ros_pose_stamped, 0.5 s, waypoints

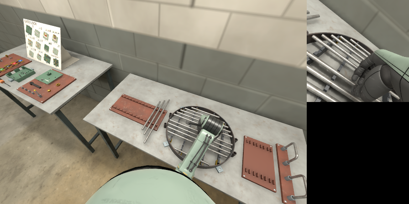R 495 -313 50, -4 2 -100, 86 -51 -5, 9, tips 19 43 148, 31 70 150, 8 71 151, -13 51 67. Head -3 49. Camera 108 -5 774, 66 -4 -75, -6 -100 0
pose: {position: {x: 0.4951, y: -0.3127, z: 0.0502}, orientation: {x: -0.868, y: -0.496, z: 0.014, w: 0.021}}
gripper: {position: 0.0088}
thumb: {thumb_x: 0.0189, thumb_y: 0.0427, thumb_z: 0.1480}
index: {index_x: 0.0309, index_y: 0.0704, index_z: 0.1496}
middle: {middle_x: 0.0077, middle_y: 0.0709, middle_z: 0.1505}
ring: {ring_x: -0.0133, ring_y: 0.0514, ring_z: 0.0671}
head: {pan: -0.057, tilt: 0.849}

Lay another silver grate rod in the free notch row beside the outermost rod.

pose: {position: {x: 0.5201, y: -0.2667, z: 0.0900}, orientation: {x: -0.819, y: -0.573, z: 0.021, w: 0.021}}
gripper: {position: 0.0137}
thumb: {thumb_x: 0.0189, thumb_y: 0.0397, thumb_z: 0.1480}
index: {index_x: 0.0309, index_y: 0.0724, index_z: 0.1496}
middle: {middle_x: 0.0077, middle_y: 0.0728, middle_z: 0.1495}
ring: {ring_x: -0.0132, ring_y: 0.0503, ring_z: 0.0769}
